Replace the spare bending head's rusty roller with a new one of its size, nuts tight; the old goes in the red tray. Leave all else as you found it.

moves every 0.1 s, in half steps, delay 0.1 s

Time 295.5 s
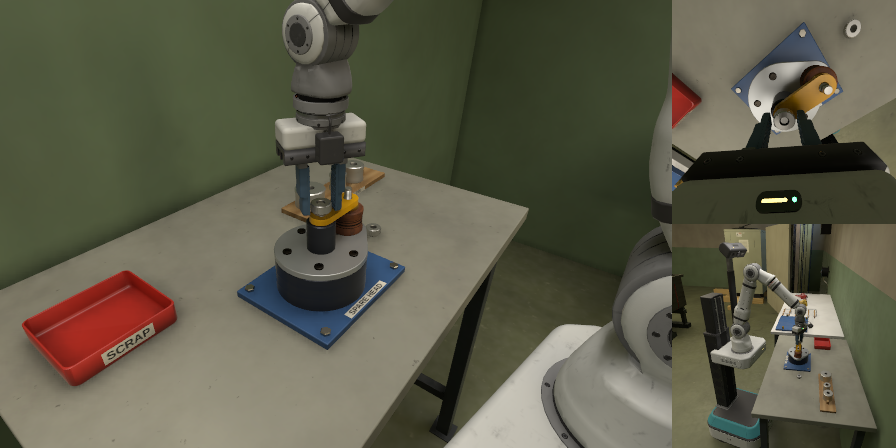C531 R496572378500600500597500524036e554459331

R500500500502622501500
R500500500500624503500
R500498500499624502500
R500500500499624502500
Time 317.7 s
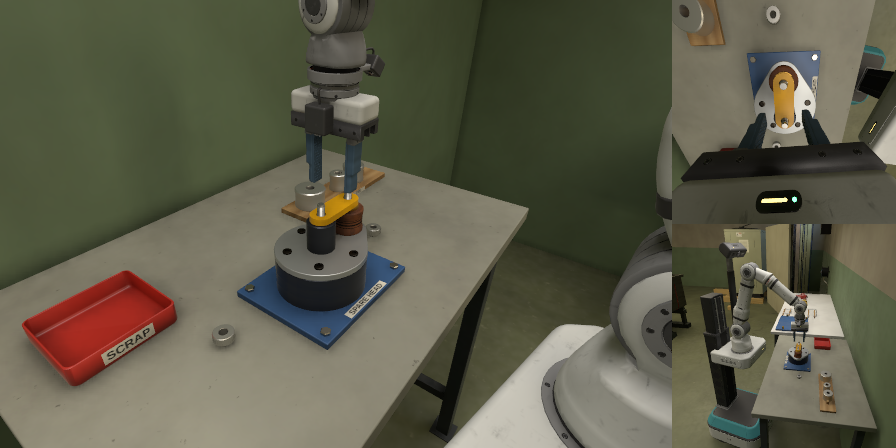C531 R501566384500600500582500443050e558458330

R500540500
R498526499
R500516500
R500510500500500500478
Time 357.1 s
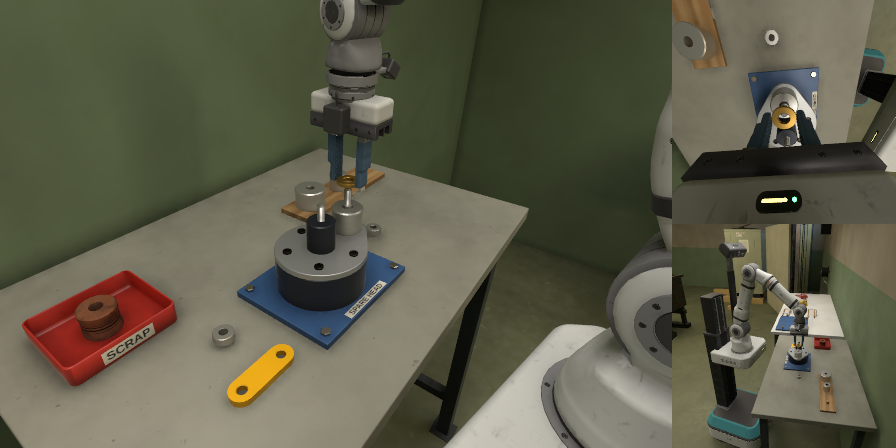C531 R506567391500600500581500441035e558459333

hold
hold
R500500500
R500502500
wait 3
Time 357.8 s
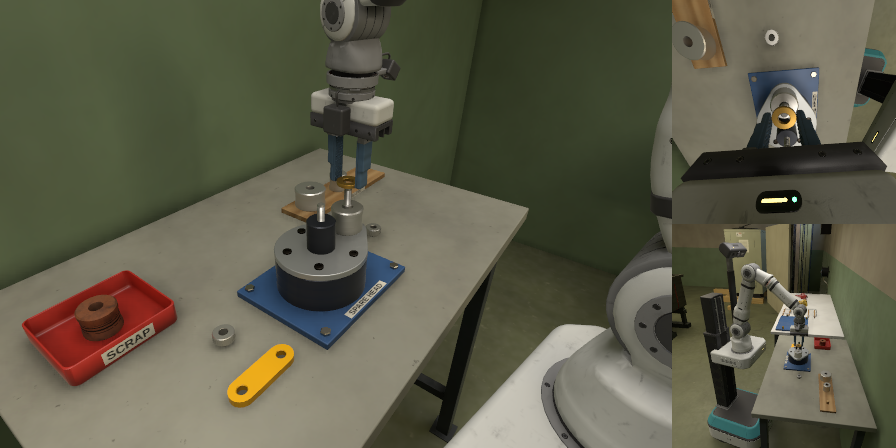C531 R506567391500600500581500441035e558459333

R500510500
R500522500
R501532498
R501534498
R501532498
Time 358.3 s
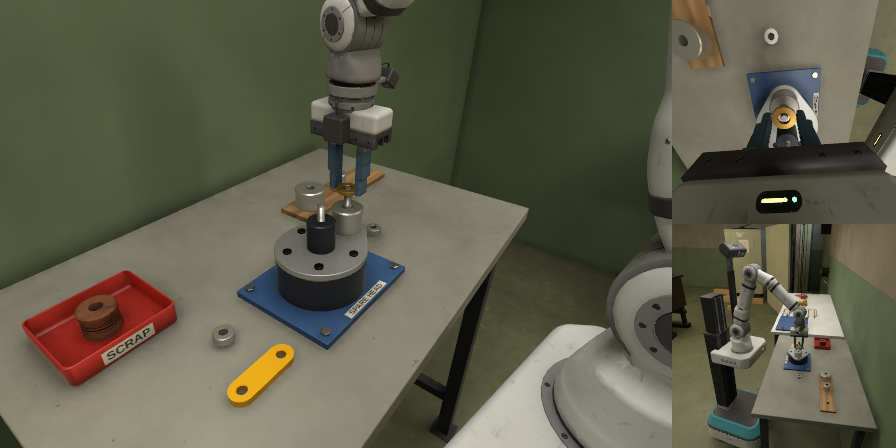C531 R506571391500600500581500441035e557459335

R500524500
R500516500
R500510500
hold
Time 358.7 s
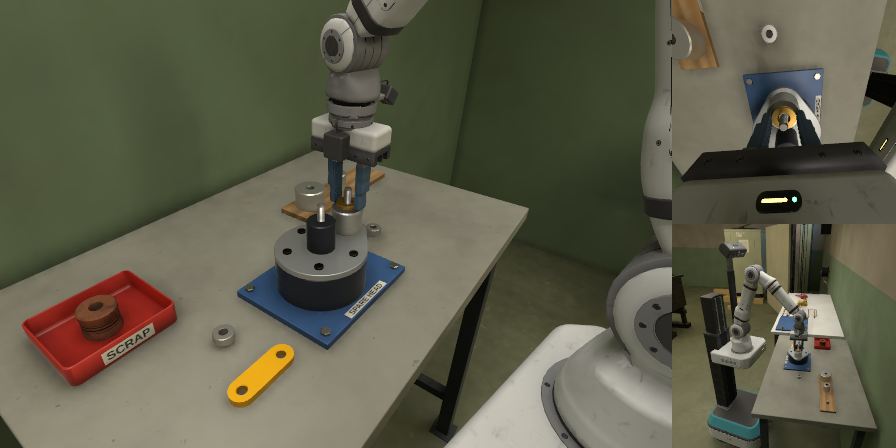C531 R506577391500600500581500441035e554460337

hold
R500502500500502500513
hold
R500502500500500500500
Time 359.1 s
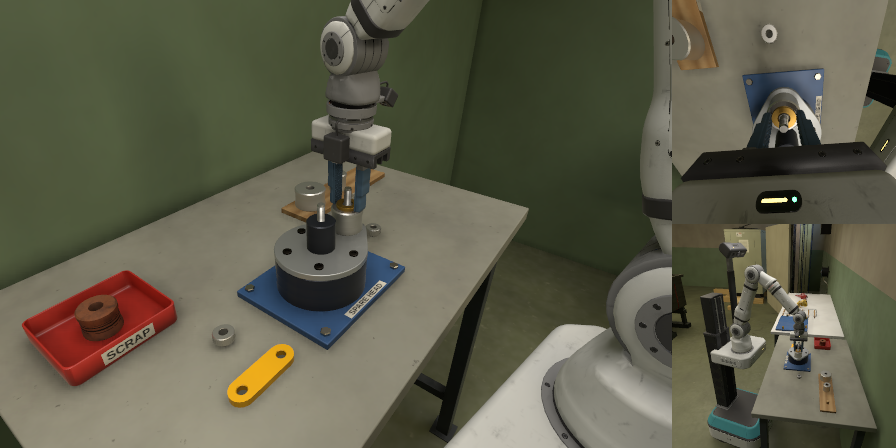C531 R506577391500600500581500441035e554461338

hold
hold
hold
R500496500
R500478500
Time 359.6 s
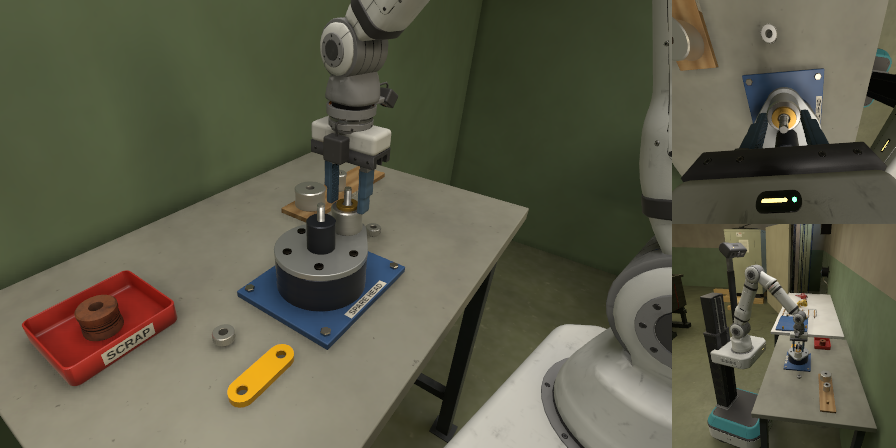C531 R506578391500600500581500441048e554461338

R500458500500500500506
R500444497
R496442492
R485452470
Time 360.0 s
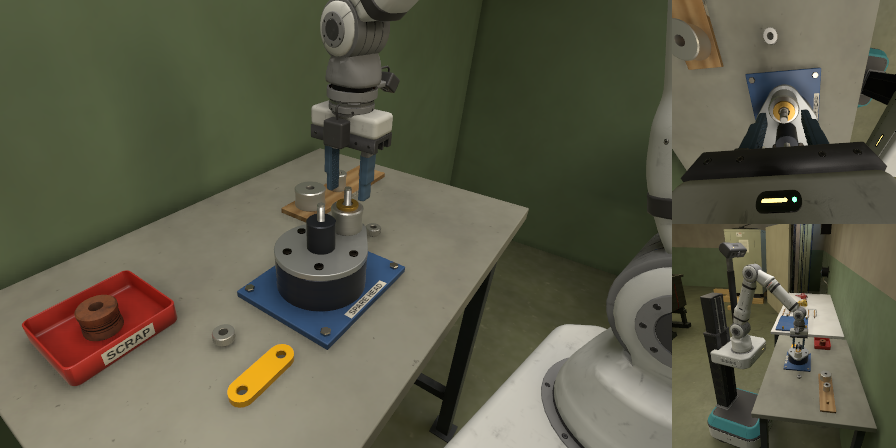C531 R506570391500600500581500441053e557459334

R473466444
R460480415
R451490396
R446502386
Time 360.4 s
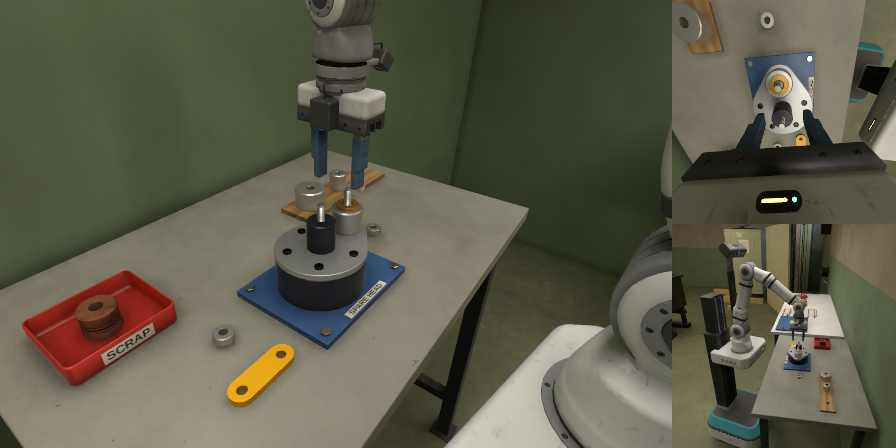C531 R501563380500600500581500441054e560457327

R446510386
R447522388
R449534392
R453552400
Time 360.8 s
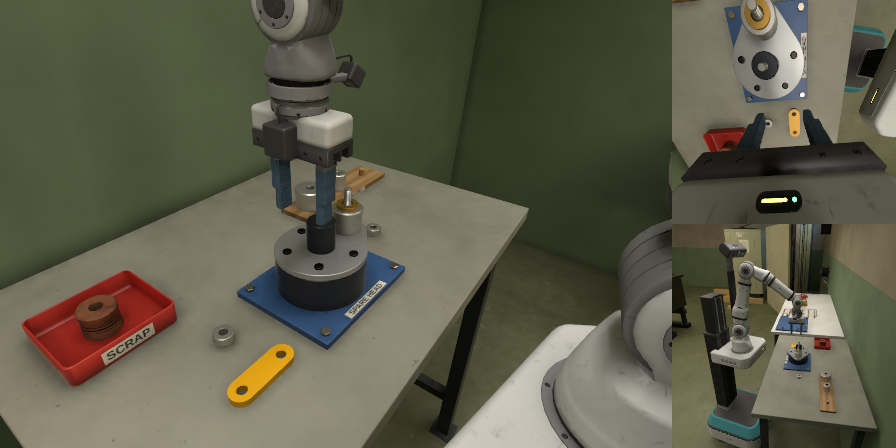C531 R490564357501600501581500441054e560457321

R459566412
R468582431
R476592448
R484598467
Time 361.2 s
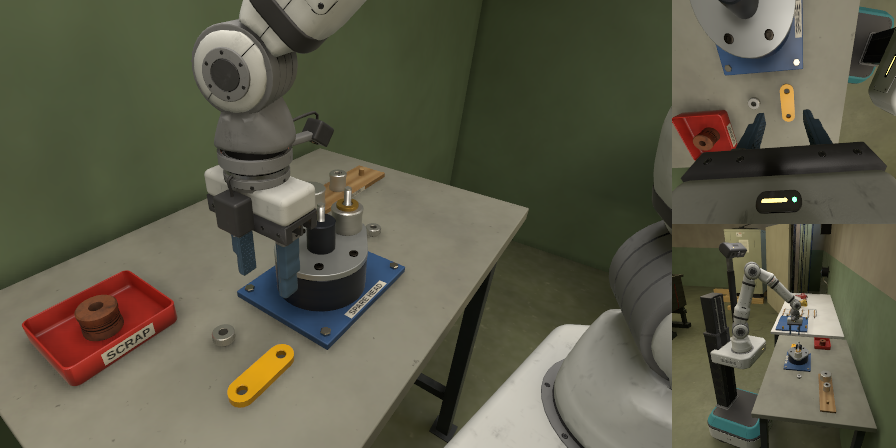C531 R482577339501600501581500441054e549459320

R491594481
R499574492
R500550497499500502500
R500526500
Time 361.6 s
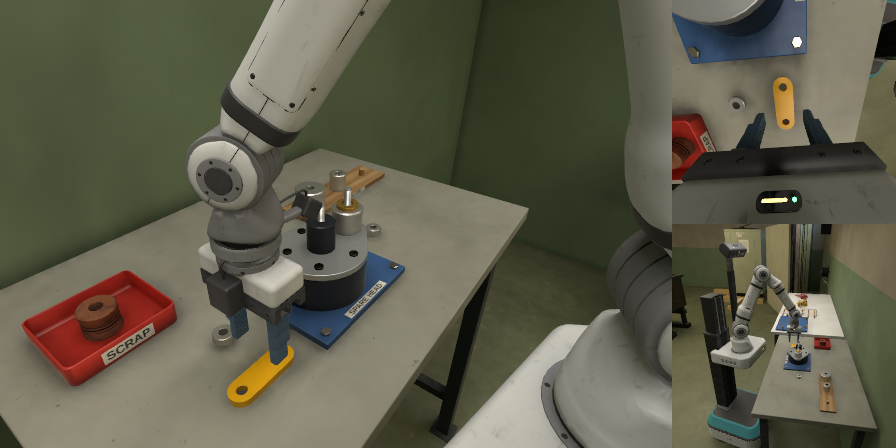C531 R479596334501600501581500441054e535464322

hold
hold
hold
hold
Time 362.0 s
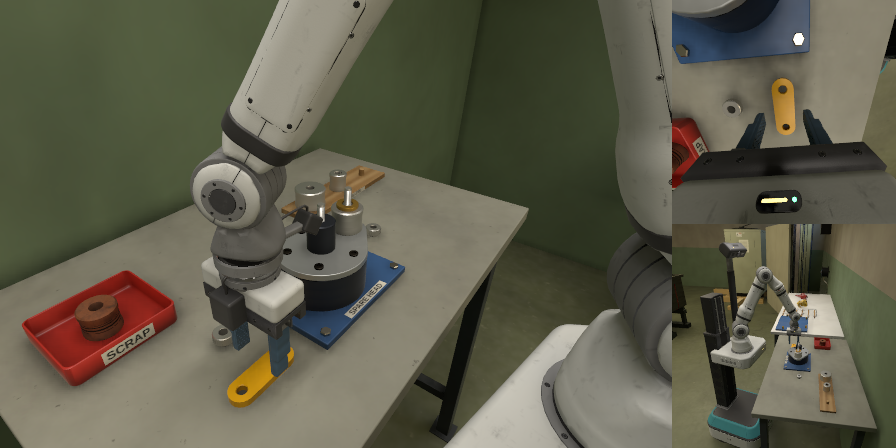C531 R479599334500600500581500441054e532465322

hold
hold
R503518500
R503536500500502500492
R502538501
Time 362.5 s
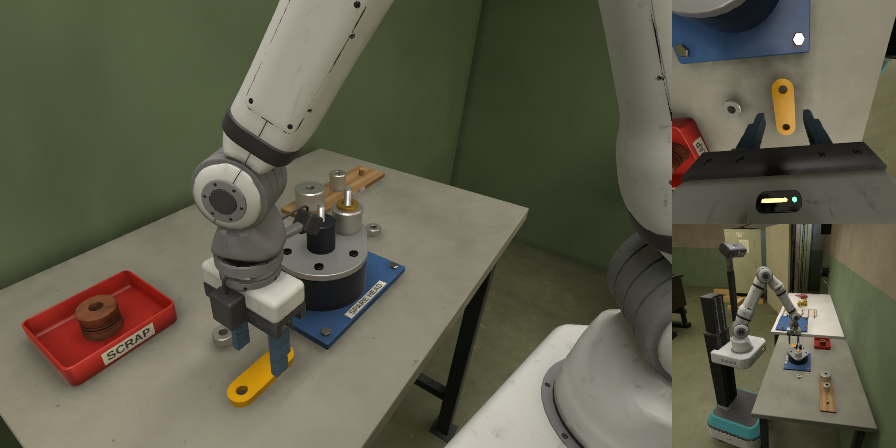C531 R480600334500600500581500441054e531466323

R500526500
R500516500
R500512500
hold
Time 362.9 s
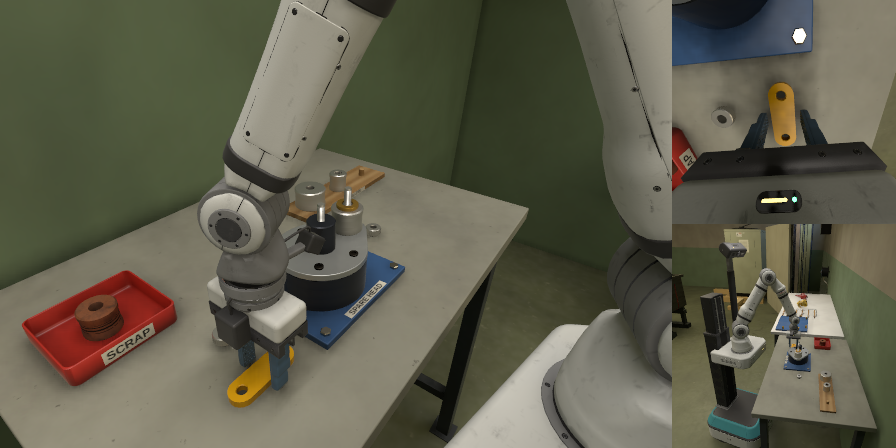C531 R480607334500600500580500440046e527469324

hold
R500500500499500502482
hold
R500500500500500500500
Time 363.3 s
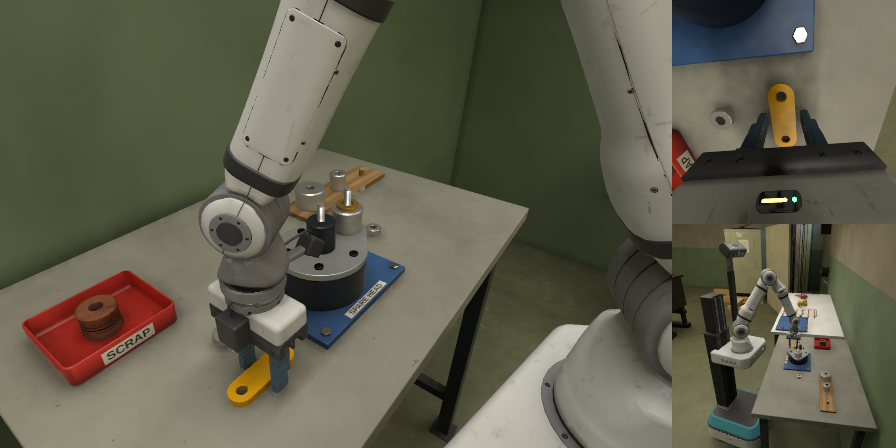C531 R480607334500600500580500440046e526469324

hold
hold
hold
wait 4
R500480500
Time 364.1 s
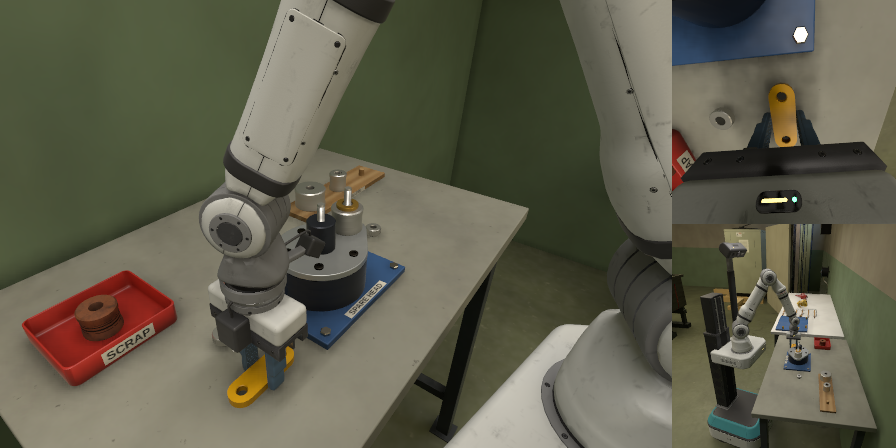C531 R480607334500600500580500440034e526469324

R500456500
R500426503
R504406508
R507390517
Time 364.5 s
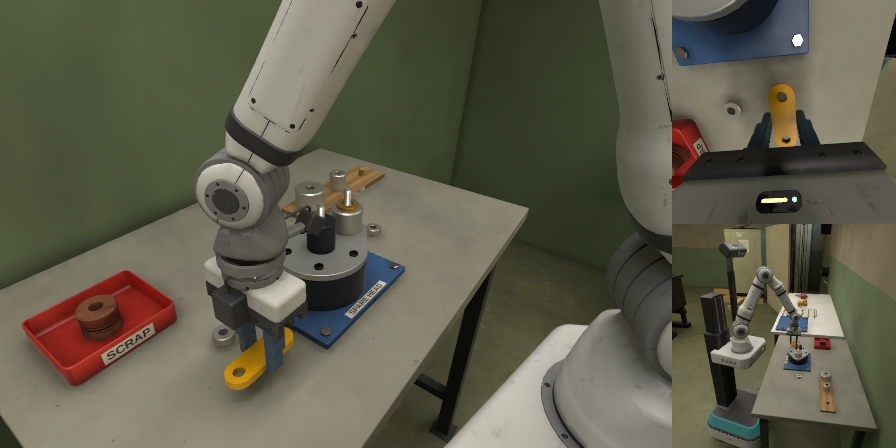C531 R480597335500600500580500440034e533465322

R512384528
R519392543
R523404553
R529420570
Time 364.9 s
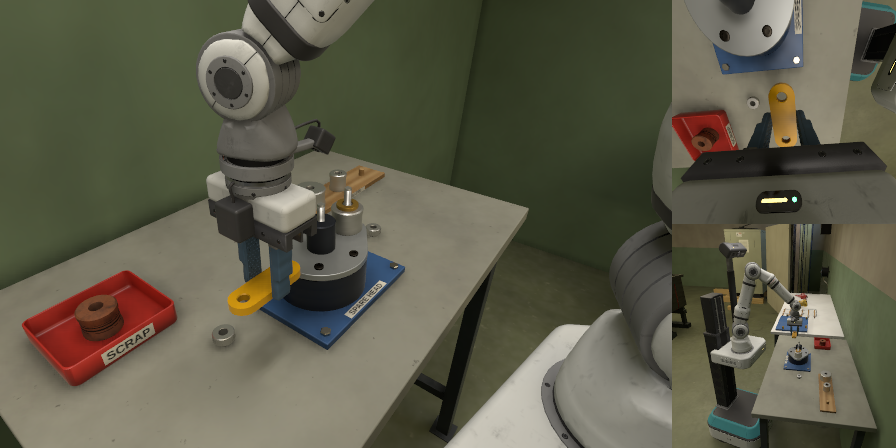C531 R483574341500600500580500440034e551458320

R534434583
R541452598501500498500
R547468607
R548484612
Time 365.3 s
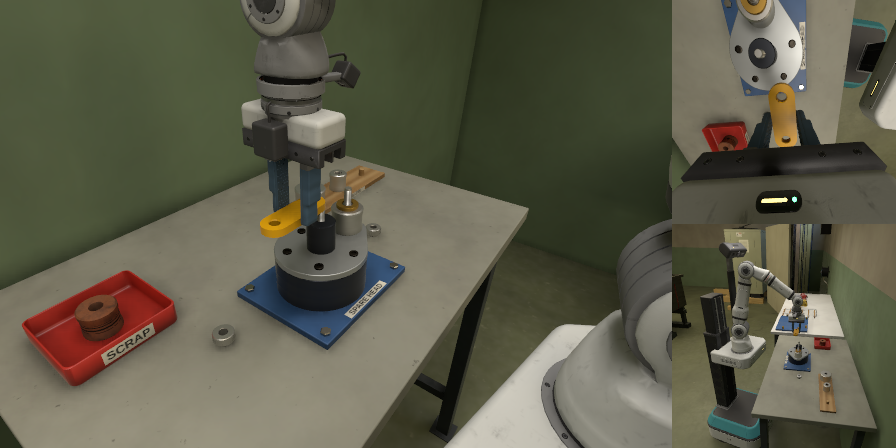C531 R490562359500600499580500440034e560456321

R549498611
R541512598503498500500
R533522578
R521530547
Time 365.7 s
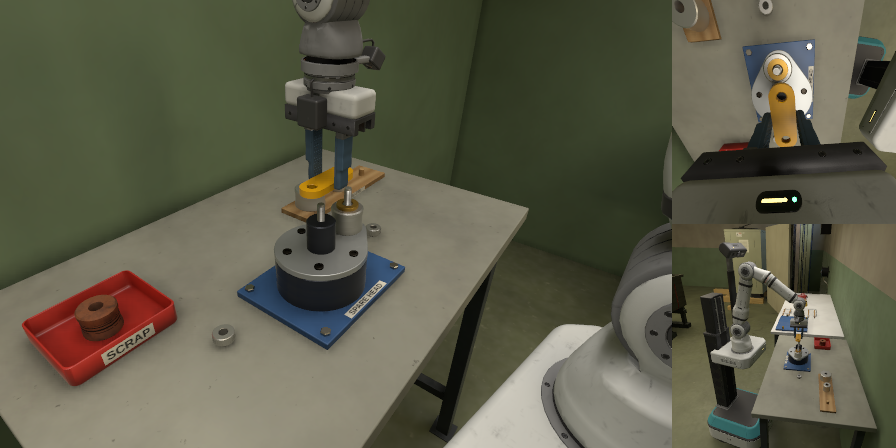C531 R499562380500600500581500441034e560457326

R509530521
R503520507
hold
hold
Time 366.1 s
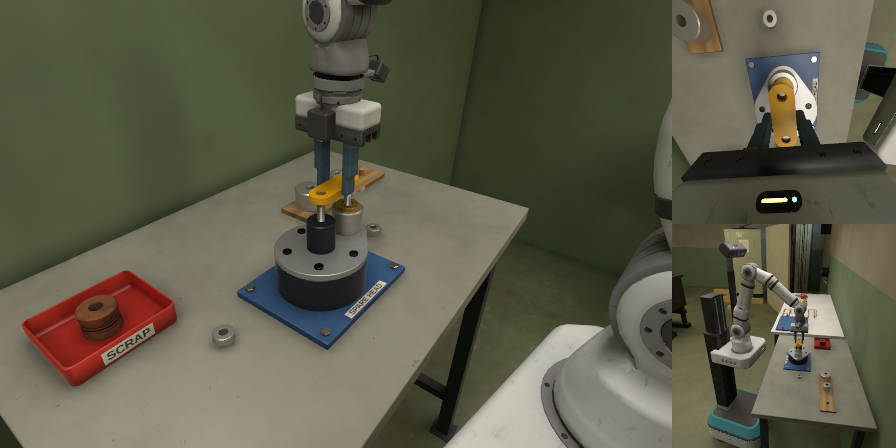C531 R501567385500600500581500441034e558458330

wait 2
R500504500
R500508500
R500510500
R501510498
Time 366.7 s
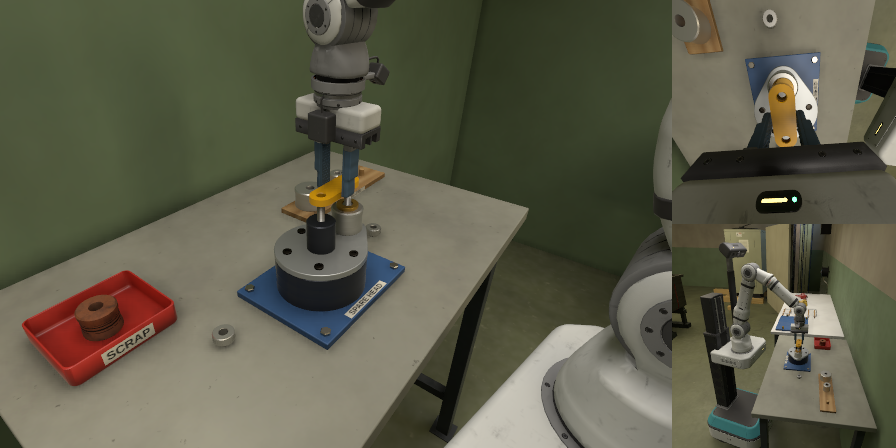C531 R501568385500600501581501441034e557458331

R501510498
R500510500
R500510500
R500510500
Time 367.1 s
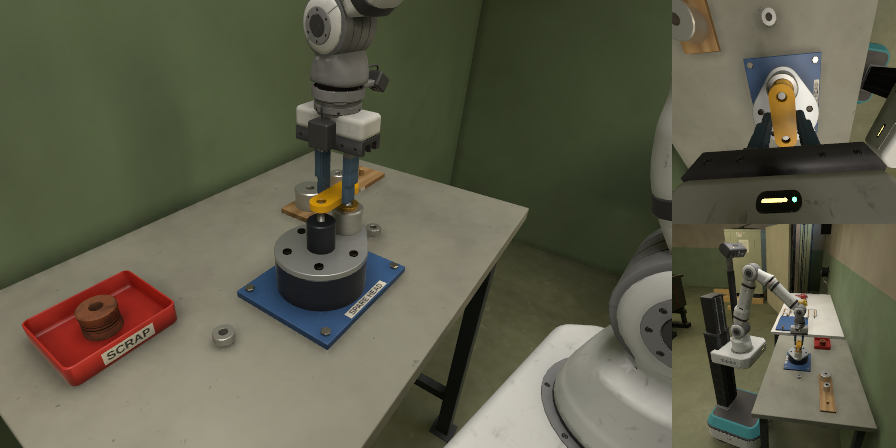C531 R501571385500600500581500441034e556459332

R500510500
R500510500
R500510500
R500510500
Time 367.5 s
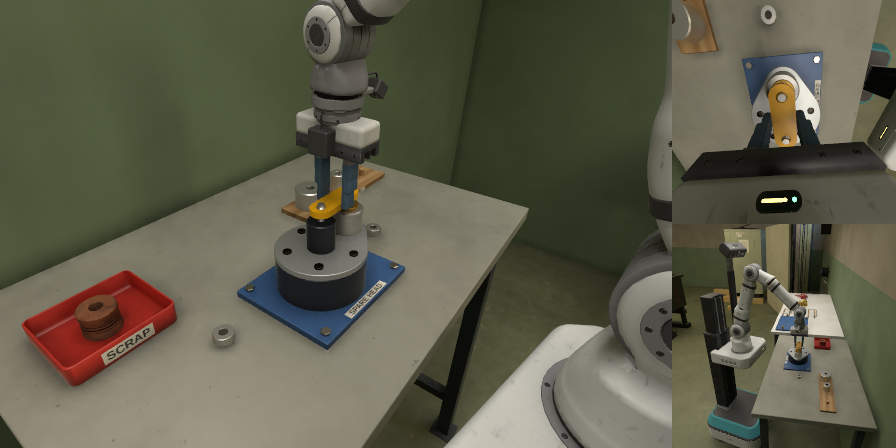C531 R501573385500600500581500441034e555459333

R501510498
R501508498
R500508500
R500508500
